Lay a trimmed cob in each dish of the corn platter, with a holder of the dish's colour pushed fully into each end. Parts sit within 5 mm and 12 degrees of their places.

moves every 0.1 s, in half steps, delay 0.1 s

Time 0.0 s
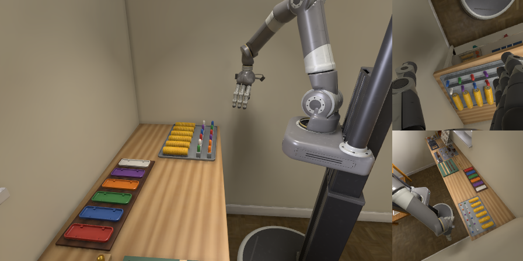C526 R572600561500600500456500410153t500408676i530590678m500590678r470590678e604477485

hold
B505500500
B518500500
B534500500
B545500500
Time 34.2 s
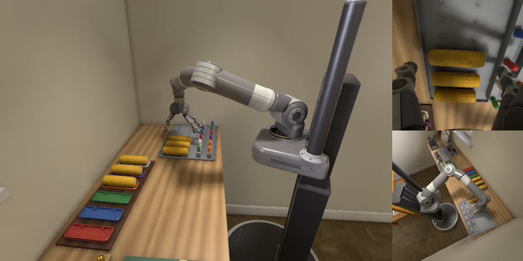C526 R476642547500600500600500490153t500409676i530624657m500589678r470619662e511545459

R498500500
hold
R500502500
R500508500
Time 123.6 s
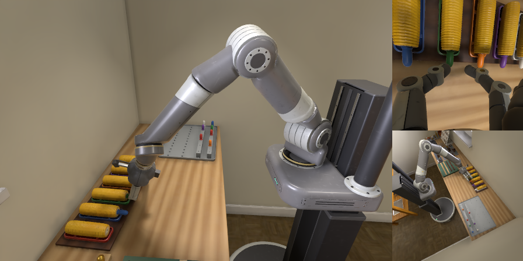C526 R444645421467589533507467594026t500474676i530624657m500524678r470625656e535515388

R558470609509486470500
R558478613513482462500
R558482613513478456500
R558486617515478452500
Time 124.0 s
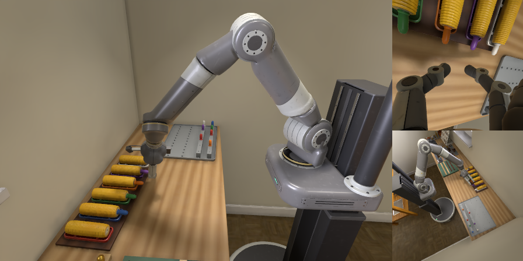C526 R457639445485592537486461591026t500474676i530625657m500524678r470624657e537507403

R558488617515478452500
R558492617515478454500
R558494617517478454500
R558496619517478454500
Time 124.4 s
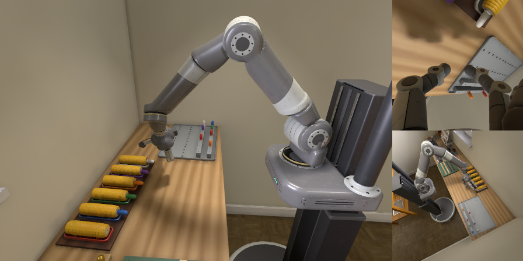C526 R470636471509588547457461582026t500474676i530625657m500524678r470624658e534509413

R558498617517478454500e467532529
R560500617517478454500e465536527
R560502615517478454500
R558504615517478454500
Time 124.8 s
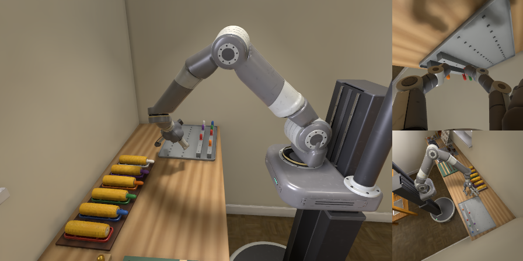C526 R484635498529575560432472568027t500474676i530625657m500524678r470624658e527515419

R558508615517478454500
R556512611515480458500
R550516601513480462500
R542522581511484472500
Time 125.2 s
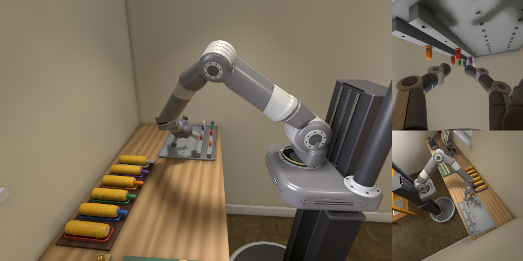C526 R497637523540556572416491554027t500474676i530625657m500524678r470624658e519526424

R531528559508488482500
R519526536506494490500
R510520520504498496500
R504510510
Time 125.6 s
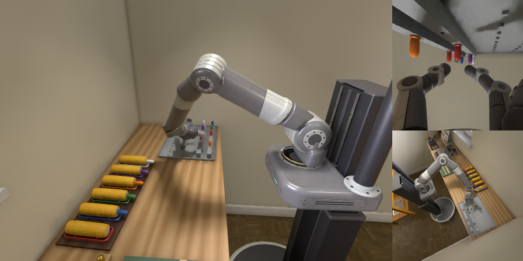C526 R503642535542547577412500548027t500474676i530624657m500524678r470624658e513536427

R502502502500498500500
hold
hold
hold
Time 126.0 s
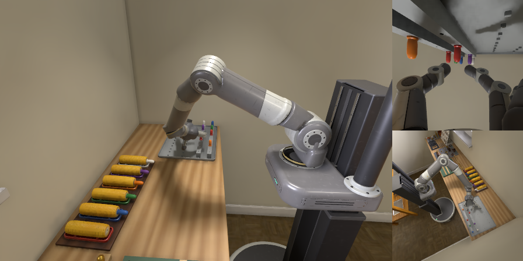C526 R503643536541547578412500547027t500474676i530624657m500524678r470624658e512537427

hold
R498500500
hold
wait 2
R504504504
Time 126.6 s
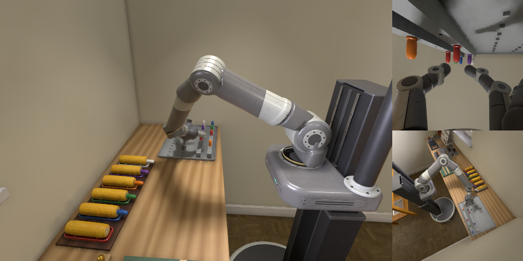C526 R503643536541547578412500547027t500474676i530624657m500524678r470624658e512537427

R506510510
R510518516
R512522520
R514522522
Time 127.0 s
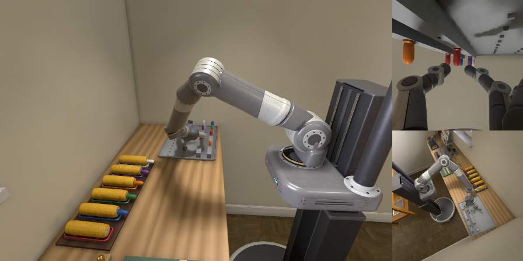C526 R505646538542547578412500547027t500474676i530624657m500524678r470624658e511539428

R512520520t500504500m500496500
R508516514t500505500m500495500
R504510508m500495500
Rt500505500m500495500
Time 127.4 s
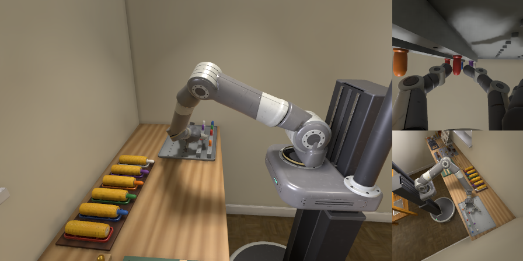C526 R507650542542547578412500547020t500477676i530624657m500520678r470624658e510543431

Rt500505500m500495500
Rt500505500m500495500
Rt500501499m500496498
R500498500t500504498i500496504m500491496r500498502
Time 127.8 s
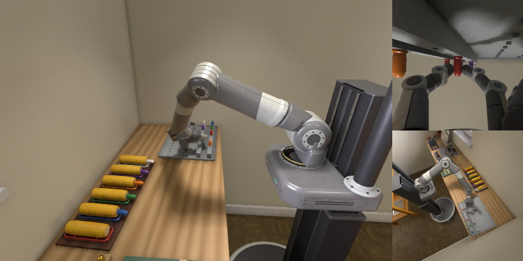C526 R507650542542547578412500547013t500481676i530624657m500517679r470624658e509543432

R500490500t500508496i500493506m500486493r500493506
R502476500t500509496i500493506r500490508
R500454500t500509497i500492506m500486495r500491507
R498440494t500509497i500492506r500492506
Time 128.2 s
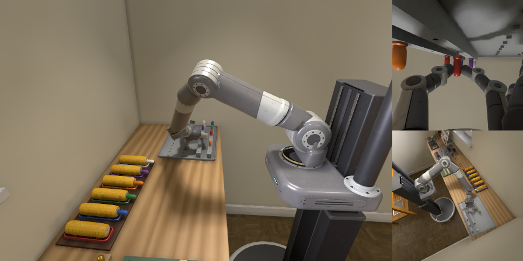C526 R507646542541547578412500547011t500481675i530618663m500516677r470616664e510541431

R489446466498502504500i500492506r500492505e524450482
R477462436498504508500i500492505r500492505e525452470
R468478409496506510500i500493504r500494504e521460462
R462488395494508514500i500495503r500493504e521464458
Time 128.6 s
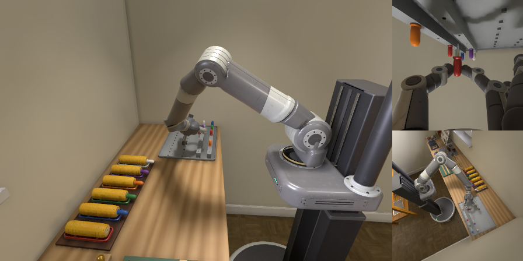C526 R504636532540550577412497548011t500481675i530607670m500516678r470607671e516530427

R462494389494512520500i500494503r500495503e525464462
R462498385492514524500
R460498387487514528500i500495502r500498501
R460500387487516532500i500495502
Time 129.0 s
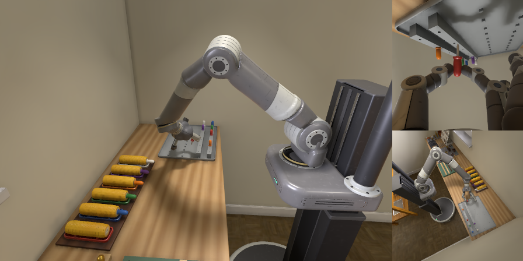C526 R495635507537561570418486556011t500481675i530601674m500516678r470601674e521522418

R460502385487518534500i500495502
R460504385485518532500r500499500
R460504385485516532500
R462506385485516534500r500498501
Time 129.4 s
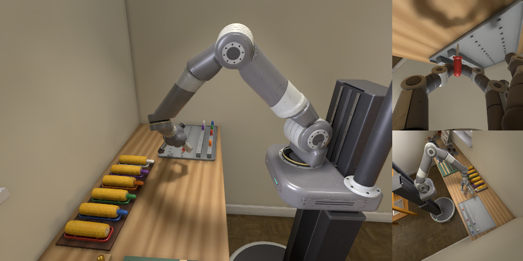C526 R486635482528575560431473567011t500481675i530596676m500516678r470599675e529514413

R462506385485516534500r500497501
R460506387487516532500
R460508389487518532500
R462510387485516532500r500498501
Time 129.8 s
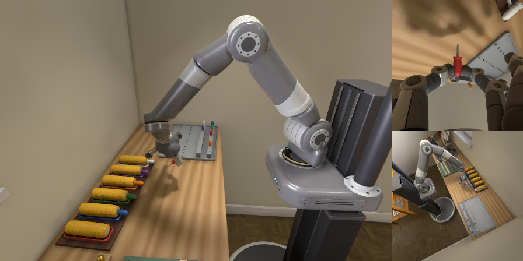C526 R477637456514586549447464577011t500481675i530595676m500516678r470596676e535508407

R464510387485516532500
R462510387485516534500
R460512387487516534500
R460514389487516534500
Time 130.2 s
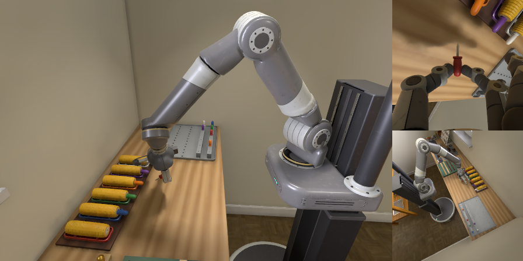C526 R468639431498592539467462586011t500481675i530595676m500516678r470594677e540506400

R462514389487514534500e513502462
R462514387485514534500
R462516387485514532500
R462518389487514532500
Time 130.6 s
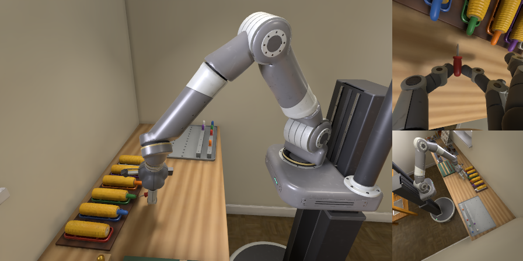C526 R459642405479592532487465593011t500481675i530595676m500516678r470594677e542507391

R462520395489514532500
R464522405489512528500
R468524419492510524500
R471524435494508520500
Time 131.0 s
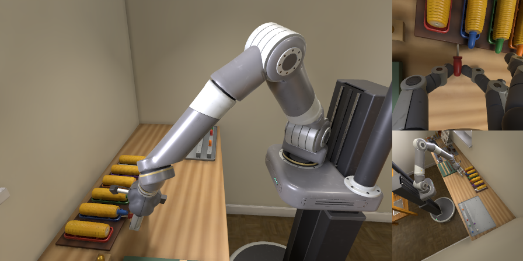C526 R451647383462589528504472596011t500481675i530595676m500516678r470594677e545514375

R479528456494504514500
R482528476496502508500
R486524494498502504500
R492516500
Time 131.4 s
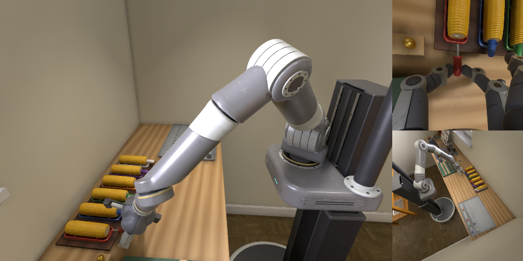C526 R446653374456586526510476597011t500481675i530595676m500516678r470594677e545522364

R498508502
hold
hold
hold
hold
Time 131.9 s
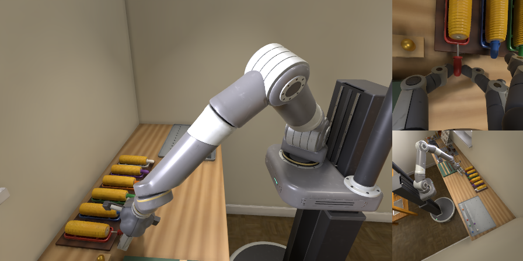C526 R446655374456586526510476597011t500481675i530595676m500516678r470594677e544524363

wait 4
R494500502
R488500502
R484500502
R482498502
R480498504
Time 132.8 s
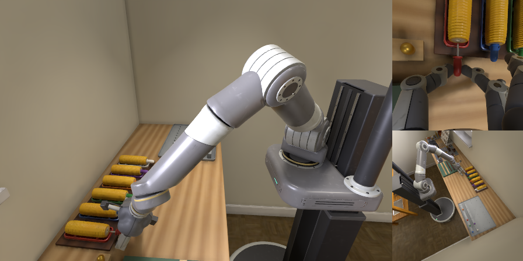C526 R443655375456586526510476597011t500481675i530595676m500516678r470594677e542524364

R478500504
R480500504
R482500502
R484500502500500502500
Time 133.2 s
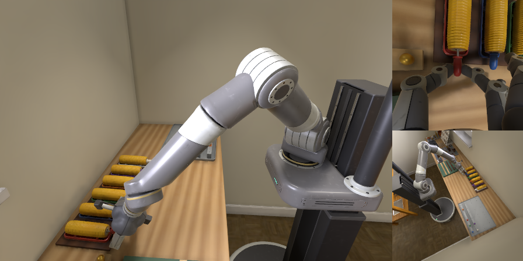C526 R439655375456586526510476597011t500481675i530595676m500516678r470594677e539526365

R488500502
R492498500
R496498500
R498500500
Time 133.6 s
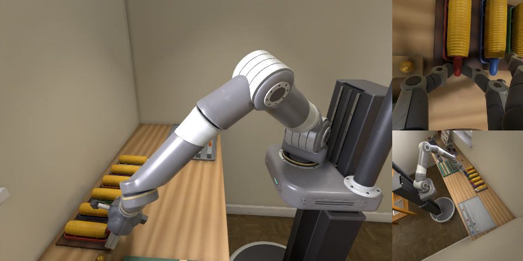C526 R436655375455585526510476597011t500481675i530595676m500516678r470594677e538527366

hold
hold
Rt500507497m500490496
R500502502t500502499m500497499
Rt500499500m500501500
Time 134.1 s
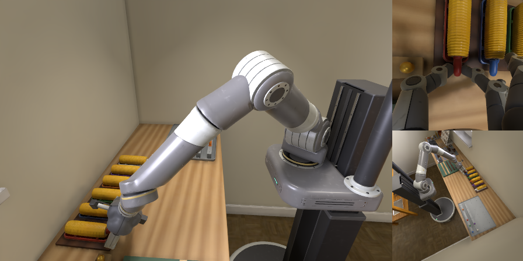C526 R436655375455585526510476597012t500481675i530595676m500516678r470594677e538527366

Rt500498500m500502500
Rt500497500m500503500
Rt500496500m500504500
Rt500495500i500514493m500505500r500515492
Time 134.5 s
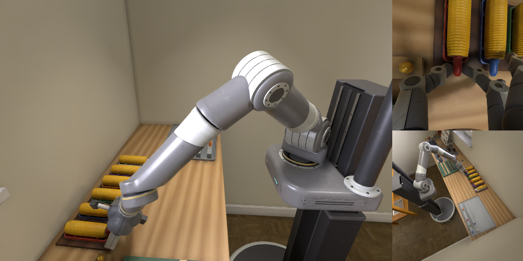C526 R436655375455585526510476597016t500479676i530595676m500518678r470594677e537527366

Ri500520489m500504500r500517491
R500498500i500519488m500503500r500517490
R502488498i500515489r500515489
R506478496i500511492r500513490
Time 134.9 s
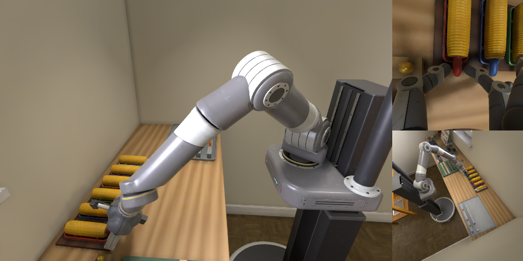C526 R436655376455585526510476597026t500474676i530613666m500523678r470610668e537527366

R508466496i500507494r500510492
R508460496e516470516
R506456496i500502498
R504456500i500503497
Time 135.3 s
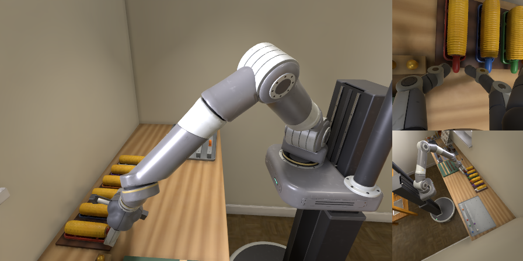C526 R437648374455585526510476597027t500474676i530621660m500524678r470624658e540522368

R500466500i500503497
R498478502i500505496
R498490502i500503497
Ri500505496
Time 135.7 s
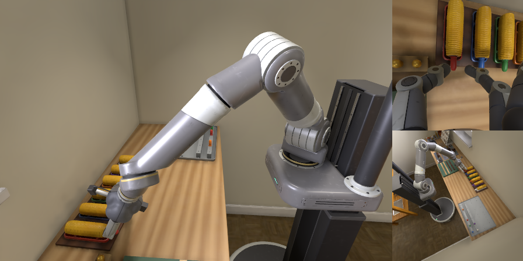C526 R437641374455585526510476597027t500474676i530620661m500524678r470624658e543518370

Ri500505496
hold
Ri500503497
Rt500490504i500496503m500510503r500496503
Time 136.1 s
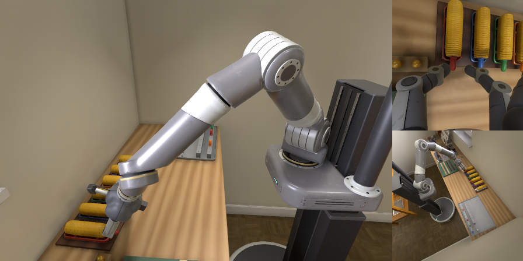C526 R437640374455585526510476597027t500474676i530624657m500524678r470624658e543518370

Rt500470507i500485512m500531506r500485511
Rt500447504i500474518m500545504r500477516
Rt500444497i500472517m500551498r500473516
Rt500463494i500479510m500537494r500480510
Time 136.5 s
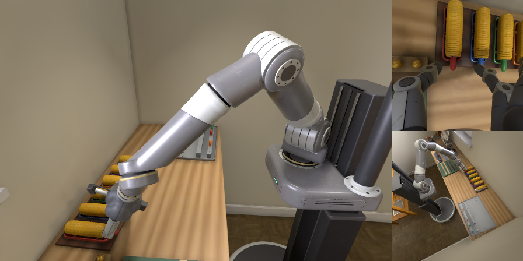C526 R437640374455585526510476597082t500447683i530611668m500553684r470611668e543518370

Rt500480494m500521494
Rt500489496
hold
Rt500502499i500495501m500496500r500495501
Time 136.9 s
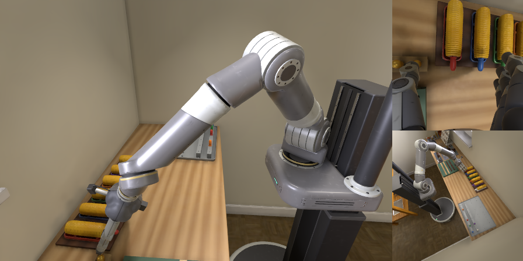C526 R437640374455585526510476597153t500410677i530590678m500589678r470591678e543518370

R500496500500500498500t500512499i500487500m500488500r500487500
R500492500498500496500t500511499i500488500m500488500r500488500
R498486502496502494500t500509499i500490499m500489499r500489499
R494480504494502490500t500508500i500489500m500489500r500489500
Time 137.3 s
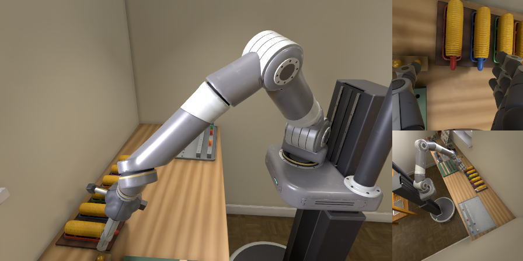C526 R437639374456586526510476597138t500417676i530578678m500579678r470579678e543517372

R484476504490500488500t500507500i500488500m500488500r500488500
R476476508490502486500t500507500i500488500m500488500r500488500
R468480509490502484500t500507500i500488500m500488500r500488500
R464486507488502484500t500508500i500488500m500488500r500488500
